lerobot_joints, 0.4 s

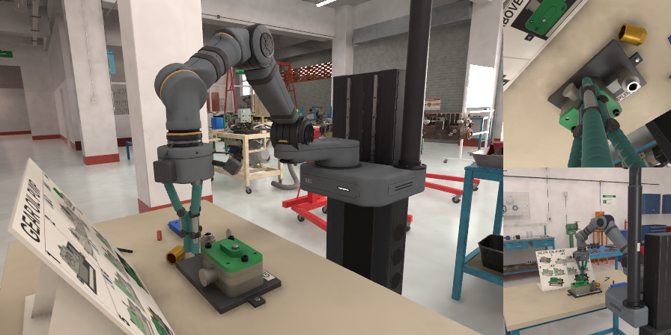R joints 15 -34 36 88 -18 66 1, 598 92 880, -1 0 -100, 1 -100 0, 2. Torso joints 686. Base. Camera 815 610 1139, -56 -80 -19, -82 58 -3
{"j1.pos": 15.2, "j2.pos": -34.2, "j3.pos": 35.9, "j4.pos": 87.7, "j5.pos": -18.3, "j6.pos": 66.5, "j7.pos": 0.7, "grip.pos": 1, "t1.pos": 685.8, "forward.pos": 0.0, "left.pos": 0.0, "turn_left.pos": 0.0}

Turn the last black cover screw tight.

{"j1.pos": 14.6, "j2.pos": -35.4, "j3.pos": 34.9, "j4.pos": 89.4, "j5.pos": -18.0, "j6.pos": 65.7, "j7.pos": 2.7, "grip.pos": 0, "t1.pos": 685.8, "forward.pos": 0.0, "left.pos": 0.3, "turn_left.pos": 0.0}
